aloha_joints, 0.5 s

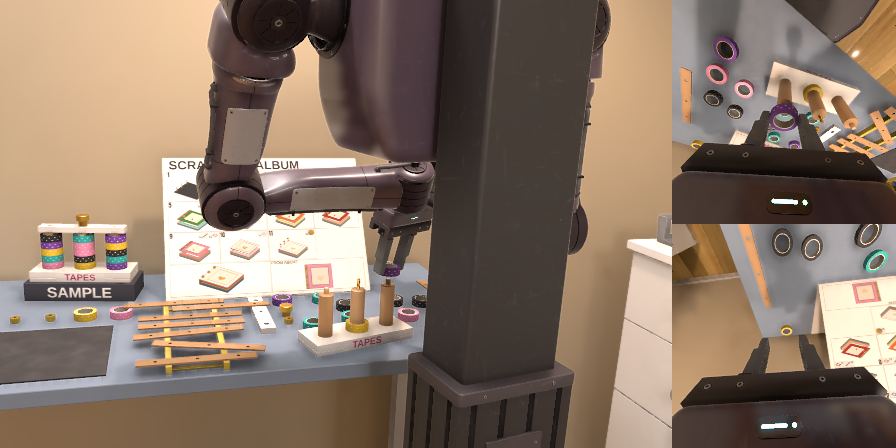R joints -5 2 5 121 -9 -92 15, 486 -259 203, 42 -7 -91, 17 99 0, 42. L joints 32 4 -94 102 57 -111 56, 300 -89 134, 25 8 -97, -31 95 0, 40. Torso joints 831. Base. Camera -691 471 472, 89 -40 -23, -41 -91 4
[0.553, 0.065, -1.648, 1.777, 0.993, -1.931, 0.972, 0.37, -0.080, 0.029, 0.081, 2.113, -0.162, -1.599, 0.259, 0.38, 0.831, 0.000, 0.000, 0.000]

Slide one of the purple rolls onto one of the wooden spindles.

[0.522, 0.064, -1.645, 1.750, 0.998, -1.891, 0.960, 0.33, -0.081, 0.029, 0.081, 2.115, -0.162, -1.599, 0.259, 0.38, 0.831, 0.000, 0.000, 0.000]
